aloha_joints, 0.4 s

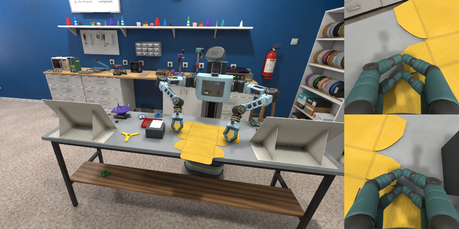R joints 101 51 -116 106 59 -45 146, 590 -182 25, 60 16 -79, 26 -96 0, 0, tips 19 -5 130, 19 8 131, -19 7 130, -19 -6 130. L joints 92 52 -105 106 57 -49 143, 591 181 25, 60 -16 -79, -26 -97 0, 0, tips 19 7 130, 19 -6 130, -19 -5 130, -19 8 130. Torso joints 542. Base. Camera 1596 109 637, -86 -28 -42, -32 95 2
[1.613, 0.915, -1.839, 1.844, 1.000, -0.856, 2.497, 0.00, 0.019, 0.007, 0.130, 0.019, -0.006, 0.130, -0.019, -0.005, 0.130, -0.019, 0.008, 0.130, 1.759, 0.890, -2.018, 1.853, 1.029, -0.781, 2.554, 0.00, 0.019, -0.005, 0.130, 0.019, 0.008, 0.131, -0.019, 0.007, 0.130, -0.019, -0.006, 0.130, 0.542, 0.000, 0.000, 0.000]

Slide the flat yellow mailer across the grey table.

[1.614, 0.921, -1.840, 1.859, 0.993, -0.863, 2.505, 0.00, 0.019, 0.005, 0.130, 0.019, -0.003, 0.129, -0.019, -0.002, 0.129, -0.019, 0.005, 0.129, 1.762, 0.899, -2.020, 1.868, 1.021, -0.786, 2.560, 0.00, 0.019, -0.002, 0.129, 0.019, 0.004, 0.129, -0.019, 0.004, 0.129, -0.019, -0.004, 0.129, 0.542, -0.021, -0.005, 0.004]
